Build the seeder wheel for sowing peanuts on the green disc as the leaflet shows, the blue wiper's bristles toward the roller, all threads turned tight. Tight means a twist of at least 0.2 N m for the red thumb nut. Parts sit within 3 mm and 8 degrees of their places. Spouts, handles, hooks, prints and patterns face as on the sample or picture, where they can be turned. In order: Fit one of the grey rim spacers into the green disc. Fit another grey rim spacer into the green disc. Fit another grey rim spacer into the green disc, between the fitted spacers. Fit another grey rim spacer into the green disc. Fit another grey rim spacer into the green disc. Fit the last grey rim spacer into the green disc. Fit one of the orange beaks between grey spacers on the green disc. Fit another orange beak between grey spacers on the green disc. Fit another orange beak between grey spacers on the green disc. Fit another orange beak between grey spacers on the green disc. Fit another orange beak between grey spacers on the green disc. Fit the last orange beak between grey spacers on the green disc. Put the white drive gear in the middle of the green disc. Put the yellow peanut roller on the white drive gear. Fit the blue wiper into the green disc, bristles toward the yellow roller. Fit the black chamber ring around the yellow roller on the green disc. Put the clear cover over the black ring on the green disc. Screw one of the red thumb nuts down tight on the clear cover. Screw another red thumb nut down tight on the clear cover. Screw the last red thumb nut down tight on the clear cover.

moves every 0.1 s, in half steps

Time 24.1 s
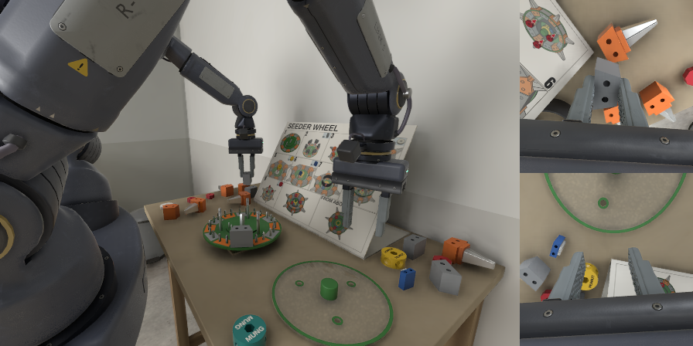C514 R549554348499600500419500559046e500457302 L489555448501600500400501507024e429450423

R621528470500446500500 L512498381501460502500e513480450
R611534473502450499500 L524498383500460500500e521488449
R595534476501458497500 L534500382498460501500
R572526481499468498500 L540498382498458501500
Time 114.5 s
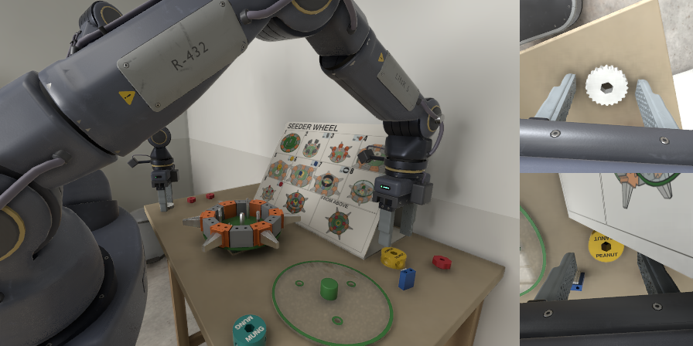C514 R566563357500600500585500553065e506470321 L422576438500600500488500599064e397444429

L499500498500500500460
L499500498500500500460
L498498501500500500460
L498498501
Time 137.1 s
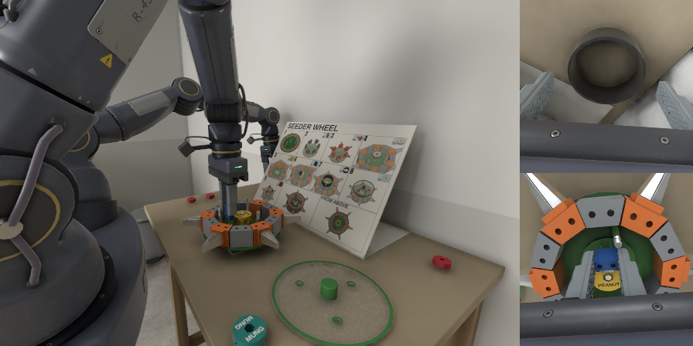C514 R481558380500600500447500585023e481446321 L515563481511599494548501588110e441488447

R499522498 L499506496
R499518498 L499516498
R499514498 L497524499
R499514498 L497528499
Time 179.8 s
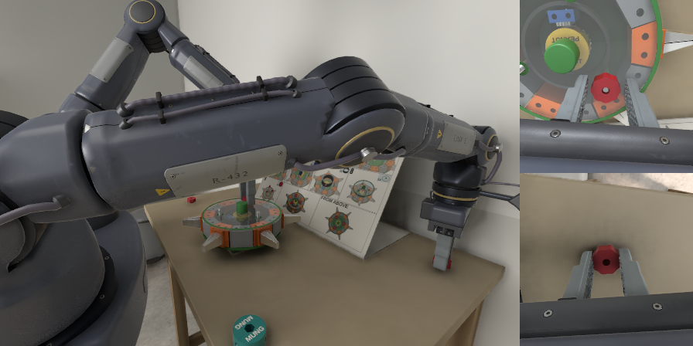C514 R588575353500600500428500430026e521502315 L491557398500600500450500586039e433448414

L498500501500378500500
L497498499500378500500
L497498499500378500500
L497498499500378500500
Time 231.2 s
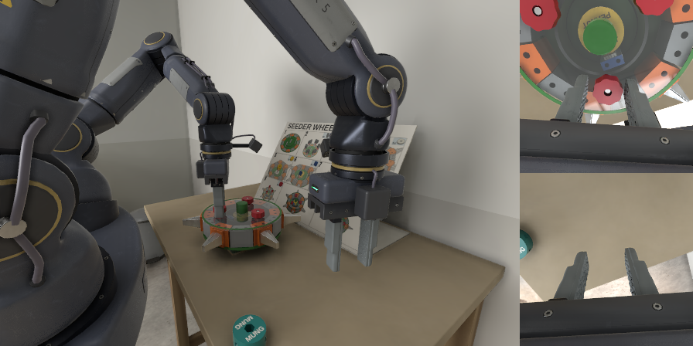C514 R530554324500600500598500522038e475441312 L476558381500600500517500401039e433460433

L497498499500396500500e495478477
L497498499500384500500
L498498501500378500500
L497498499500378500500
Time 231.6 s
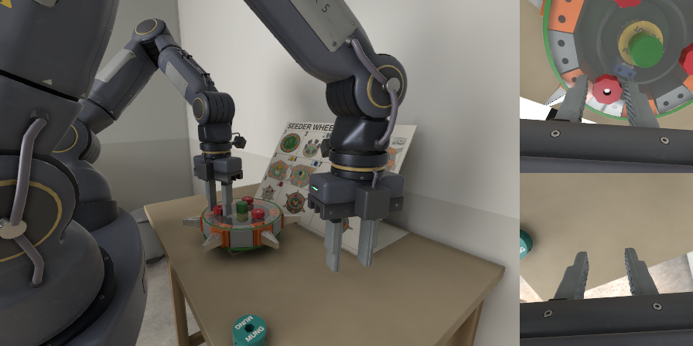C514 R530554324500600500598500522038e475441312 L476557381500600500586500448039e431454427

L497498499500380500500
L498498501500380500500
L498498501500376500500
L499500498501378502500
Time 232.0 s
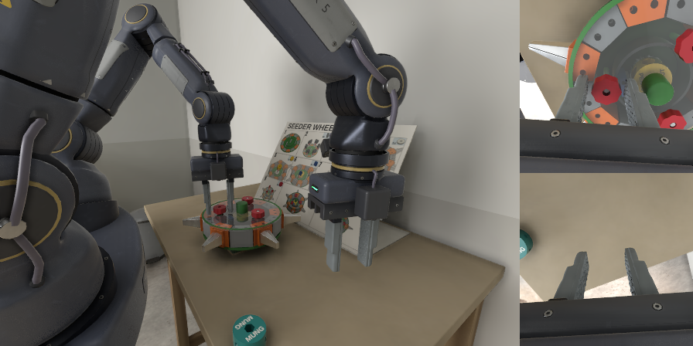C514 R530554324500600500598500522038e475441312 L476557381500600500594500534039e429449420

L499500498501378502500
L498500501500378500500
L498498501500380500500e495486472
L497498499500380500500
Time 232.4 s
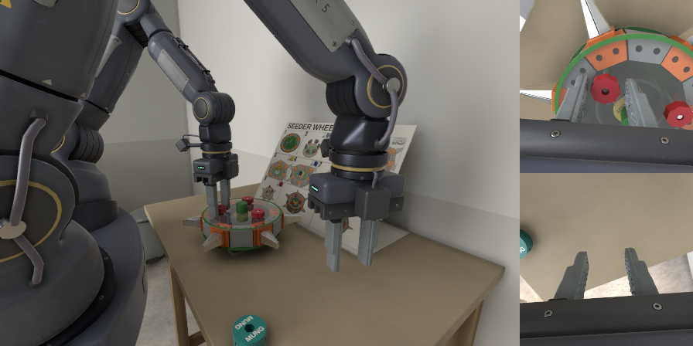C514 R530554324500600500598500522038e475441312 L476557381500600499532501595039e428445413

L498498501500380500500
L498500501502380499500
L497500499500378500500
L497500499500378500500
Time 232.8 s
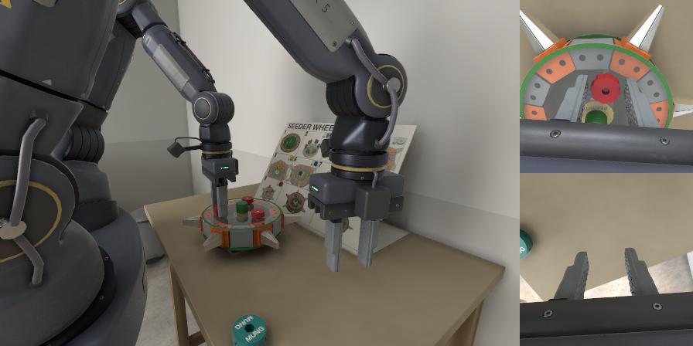C514 R530554324500600500598500522038e475441312 L476557381500600500446500584039e427442405

L498498501500376500500
L498498501500380500500
L497498499500380500500
L497500499500382500500
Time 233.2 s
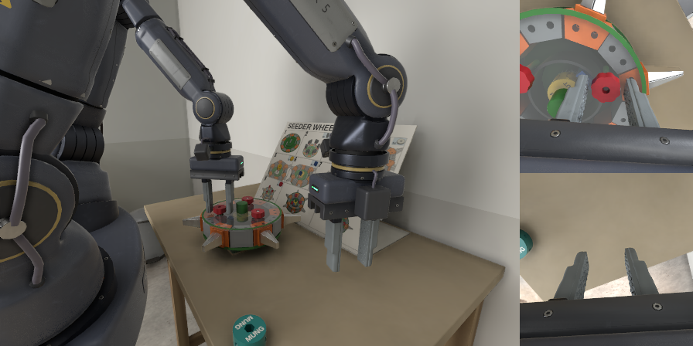C514 R530554324500600500598500522038e475441312 L476557381500600500401500511039e426440396

L498500501500380500500e500494462
L498500501500390500500
L498498501502404499500
L497498499502434499462
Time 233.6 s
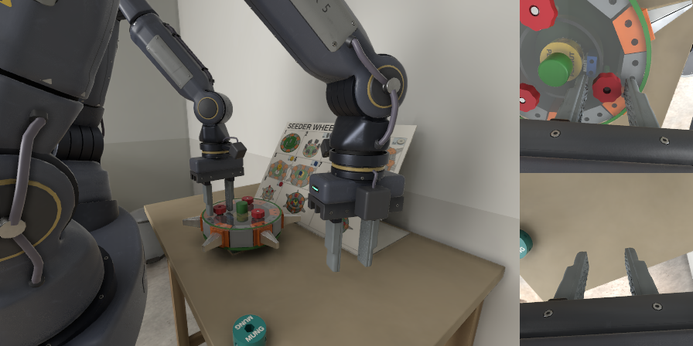C514 R530554324500600500598500522038e475441312 L476557381500600500420500440039e426439388

L497498499500468500500
L498500501
hold
hold
hold
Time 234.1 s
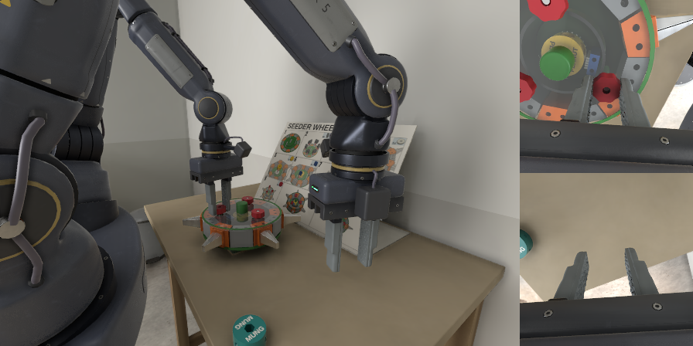C514 R530554324500600500598500522038e475441312 L476557381500600500425500434027e426439386

L498500501500518500500
L498500501500548500500
L498500501500580500500
L498500501500604500500
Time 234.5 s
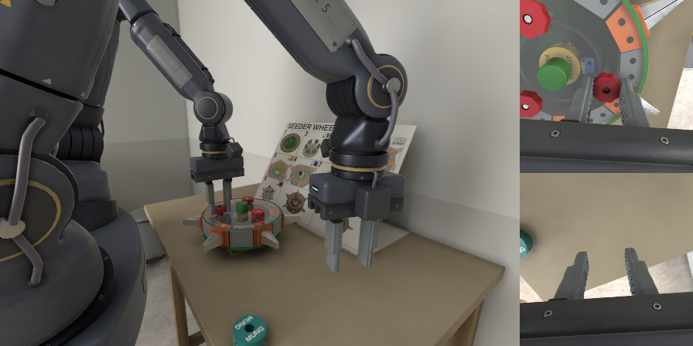C514 R530554324500600500598500522038e475441312 L476557381500600500408500461027e426439390

L498500501500616500500
L498500501500620500500e504510551
L498500501500622500500
L498500501500620500500
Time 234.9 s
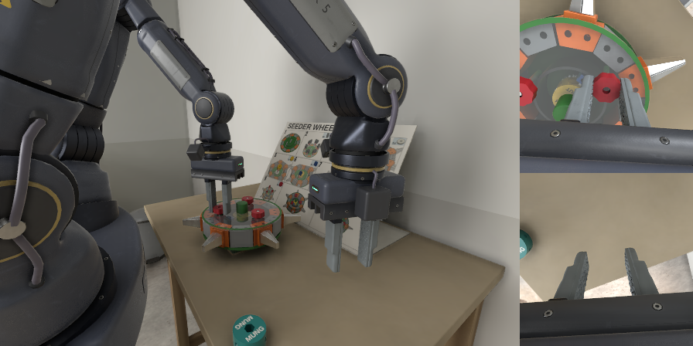C514 R530554324500600500598500522038e475441312 L476557381500600500412500547027e427441400

L498500501500620500500
L498500501500620500500
L496500501500622500500
L496500501500620500500
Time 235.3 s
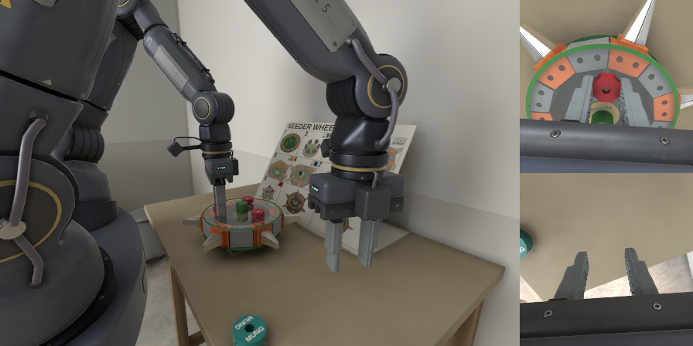C514 R530554324500600500598500522038e475441312 L476557381500600500480500598027e428443408

L496500501500622500500
L496500501500620500500
L496500501500622500500
L496500501500620500500
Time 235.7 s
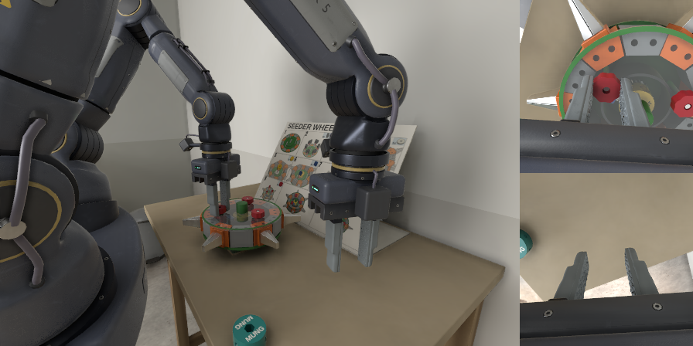C514 R530554324500600500598500522038e475441312 L476557381500600500564500577027e429446415

L497500503500622500500
L497500503500622500500
L497500503500622500500
L497500503500620500500
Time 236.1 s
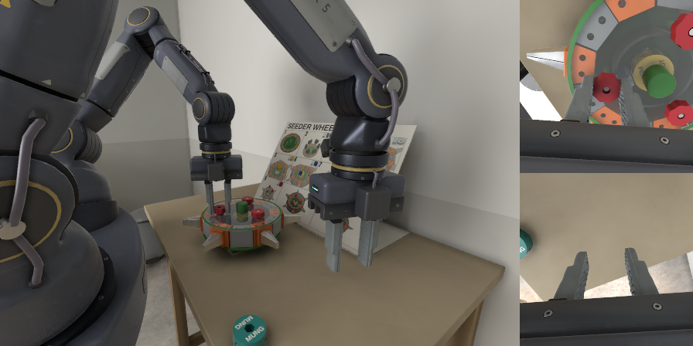C514 R530554324500600500598500522038e475441312 L476557381500600500600500498027e430451422

L499500503500620500500e510530539
L499500503500622500500
L499500503502622499500
L499500503502620499500
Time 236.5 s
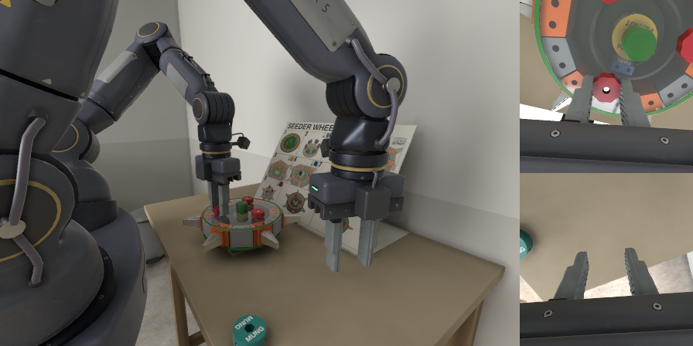C514 R530554324500600500598500522038e475441312 L476557381500600500561500421027e432456430

L499500503500612500500
L499500503500596500500
L499500503502566499500
L499500503500530500500
